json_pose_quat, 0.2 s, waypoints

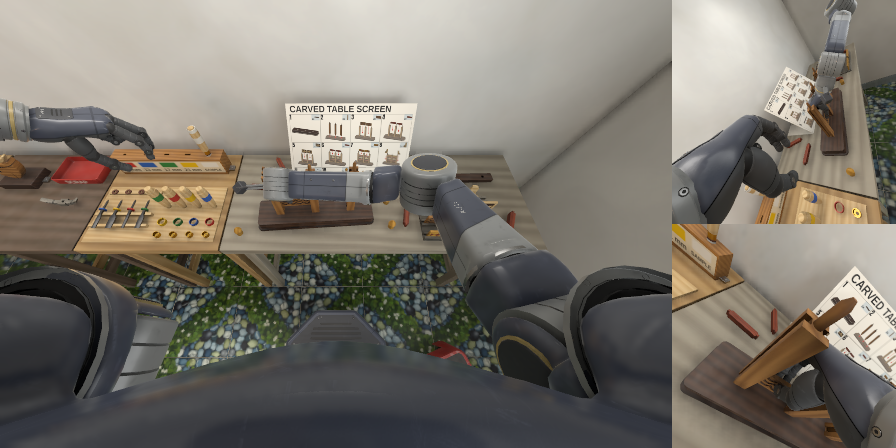R 512 150 115, -1 0 -100, 100 7 -1, 3, tips 15 37 124, 23 55 125, 6 55 125, -10 43 56, -22 42 51. L 442 426 358, 12 -17 -98, -55 81 -21, 37, tips 15 -21 124, 23 -73 125, 6 -73 125, -10 -40 66, -21 -39 60. Base. Head 0 62. Camera 98 3 715, 47 0 -88, 0 -100 0
{"right": {"position": [0.512, 0.150, 0.115], "rotation": [0.004, -0.681, -0.733, 0.003], "gripper": 0.003, "thumb": [0.015, 0.037, 0.124], "index": [0.023, 0.055, 0.125], "middle": [0.006, 0.055, 0.125], "ring": [-0.010, 0.043, 0.056], "little": [-0.022, 0.042, 0.051]}, "left": {"position": [0.442, 0.426, 0.358], "rotation": [0.031, -0.292, 0.951, -0.100], "gripper": 0.037, "thumb": [0.015, -0.021, 0.124], "index": [0.023, -0.073, 0.125], "middle": [0.006, -0.073, 0.125], "ring": [-0.010, -0.040, 0.066], "little": [-0.021, -0.039, 0.060]}, "base": [0.000, 0.000, 0.000], "head": [0.000, 1.083]}

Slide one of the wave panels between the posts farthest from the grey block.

{"right": {"position": [0.512, 0.150, 0.090], "rotation": [-0.002, -0.684, -0.730, 0.001], "gripper": 0.000, "thumb": [0.017, 0.050, 0.119], "index": [0.023, 0.048, 0.123], "middle": [0.005, 0.048, 0.122], "little": [-0.022, 0.042, 0.050]}, "left": {"position": [0.442, 0.425, 0.358], "gripper": 0.036}}
